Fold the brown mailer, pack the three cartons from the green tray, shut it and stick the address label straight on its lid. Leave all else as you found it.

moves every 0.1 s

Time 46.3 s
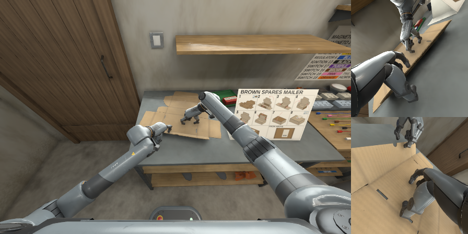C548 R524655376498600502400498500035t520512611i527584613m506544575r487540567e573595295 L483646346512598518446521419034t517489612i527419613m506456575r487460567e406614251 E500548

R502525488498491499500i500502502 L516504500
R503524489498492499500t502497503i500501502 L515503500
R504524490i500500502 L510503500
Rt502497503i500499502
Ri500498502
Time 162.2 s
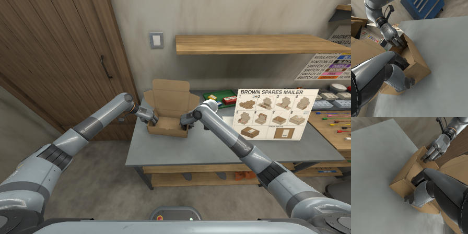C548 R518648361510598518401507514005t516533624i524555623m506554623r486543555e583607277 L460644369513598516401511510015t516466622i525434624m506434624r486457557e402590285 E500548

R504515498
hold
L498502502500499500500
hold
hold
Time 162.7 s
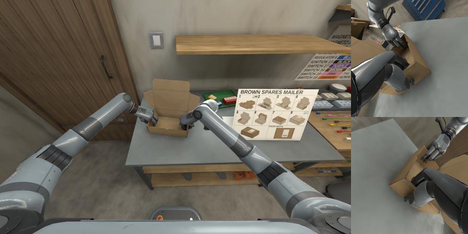C548 R518648361510598518401507514005t516533624i524555623m506554623r486543555e583607277 L459644369514598516401513510015t516465622i525434624m506434624r486457557e401590285 E500548

L498507501499500501500t504479491i499514495m500515494
L498512501499500502500t503483493i499512496m500513495
L498514501499500503500t503486495i499510497m500511496
L497518501499500504500t503487496m500510496
L497519501499499506500t502488496i499508498m500509497
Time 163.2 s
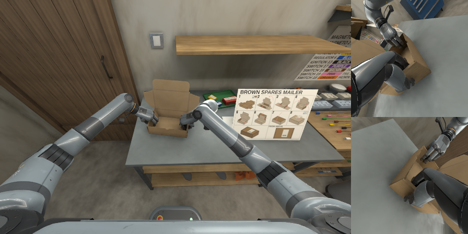C547 R518648362510598518401507514005t516533624i524555623m506554623r486543555e583607279 L460645370511598517401509511016t517466622i525434624m506434623r486457556e402591286 E500548

L496520501499499508500t502489497m500508498
L496521501499500508500t502490497i499507498
L495521501499500508500m500507499
L494521501499499507500t502490497
hold
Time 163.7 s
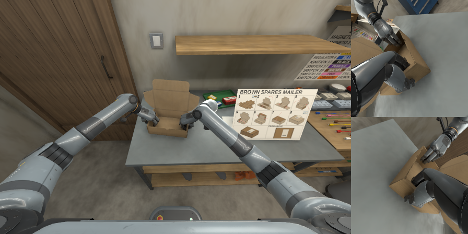C547 R518648362509598518401507514005t516533624i524555623m506554623r486543555e582607279 L460646370502598519401500511017t517468622i525434623m506434623r486457557e402590287 E500548

Lt501490498i499506500
hold
L495518502t501493498i500505499m500506499
L499509501t501497499i500502499m500502500
L504500501498498502500t500500499i500500499m500500499
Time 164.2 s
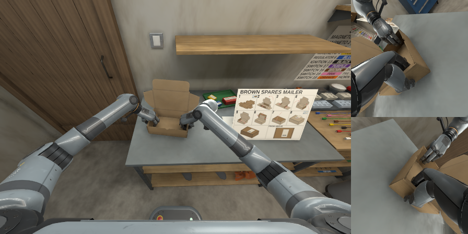C548 R518648362510598518401507513005t516533624i524555623m506554623r486543555e583607278 L460646369501598518401499510019t516469622i525433624m506434623r486457556e402589287 E500548

L505496502498497500500t500501500i500499500m500499500
L505494502499497496500t501501500i500498500m500498500
Ri500496499 L505496502499498496500t501501500i500498500m500497501
L504499502499499497500t501501499i500497500m500496500
L504501502i500497500
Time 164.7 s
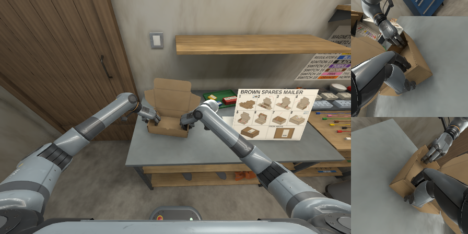C548 R519648361509598518401507514004t516533624i524555624m506554623r486543554e583607277 L462643369505599516400504506030t516475622i526429624m506429623r486457556e402590286 E500548

Lm500498500
Lt500496499i500499500
Lm500499500
Lt501495499
Lt501494500
Lt501502501i500497501m500500501r500502510
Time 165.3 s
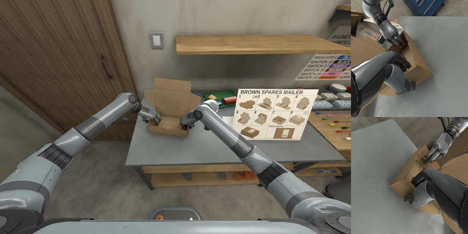C548 R519648361509598518401506514004t516533624i524555624m506554623r486543554e583607277 L462643369505599516400504506032t516476622i526427624m506427623r487458557e402590286 E500548

L501502502500499499500t501504501m500503501
L501502502500499498500t501502501m500498501
R503515498 L498503502500500497500t501486498i500506499m500503499r500500501
L496502502499501496500t502471492i499514497m500510496r500500498
L496502502499502496500t504464486i499518495m500516494r500500497
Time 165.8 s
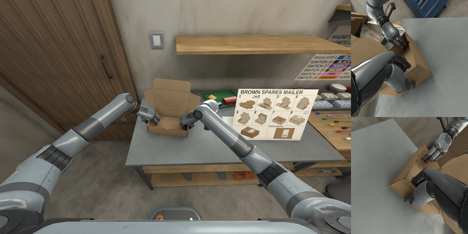C548 R519648361509598518401507514004t516533624i524555624m506554623r486543554e583607277 L461643369510598517401509507021t517470622i525433623m506433622r487459564e401590285 E500548

L497502502499502496500i499513497r500500497
L499502502499502496500t504470487i499511497m500511497r500500497
L498501502499501497500m500511497r500500497
L498501502499501497500t504470487i499513496m500513496e499498500
L498502502499501497500t504470487i499515496m500515495r500499497e499498501
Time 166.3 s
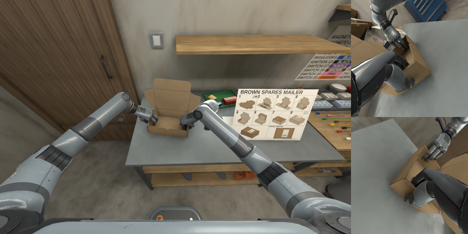C548 R519648361509598518401507514004t516533624i524555624m506554623r486543554e583607277 L460643369517597516402516510015t517466622i525434623m506434623r487459559e401591285 E500548

L498503502499500499500
L499502502500500501500i499516495m500516494r500499498
L499502502500500502500
hold
hold
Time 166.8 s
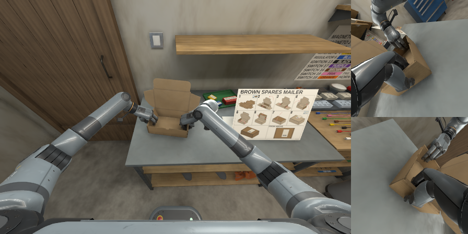C548 R518648361509598518401507514004t516533624i524555624m506554623r486543554e583607277 L459643369517597516402515510015t517465622i525434624m506434623r486457557e401590285 E500548

L503502502500499508500t501485495i499508498m500508497
L507502502501498516500t500501500i500501500m500501500
L507502501502499518500i500499500m500499500
L506505501502500516500t500499499i500497500m500497500
L506507502501501517500t500499499i500497500m500497500
